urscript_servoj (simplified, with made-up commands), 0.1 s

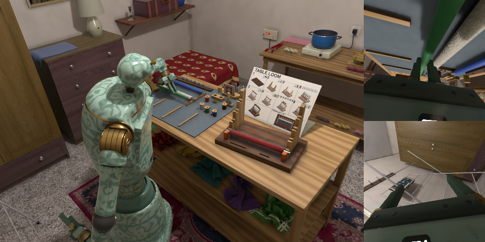R joints 4 35 -111 50 -79 104 -146, -229 -271 668, -80 45 40, -14 51 -85, 110. L joints 128 132 -105 79 143 -109 -53, 189 659 851, 45 -35 -82, 61 79 0, 17. Torso joints 229. Base. Camera 496 -1043 1767, -13 82 -56, 99 11 -7
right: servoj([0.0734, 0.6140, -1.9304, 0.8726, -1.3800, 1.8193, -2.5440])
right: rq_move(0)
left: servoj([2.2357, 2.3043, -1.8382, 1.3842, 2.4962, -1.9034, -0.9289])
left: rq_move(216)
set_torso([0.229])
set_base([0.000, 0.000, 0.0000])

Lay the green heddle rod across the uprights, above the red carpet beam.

right: servoj([0.0734, 0.6136, -1.9305, 0.8713, -1.3800, 1.8199, -2.5453])
left: servoj([2.1716, 2.3208, -1.7791, 1.4914, 2.5278, -1.8916, -0.8540])
left: rq_move(255)
set_base([0.000, 0.000, -0.0004])
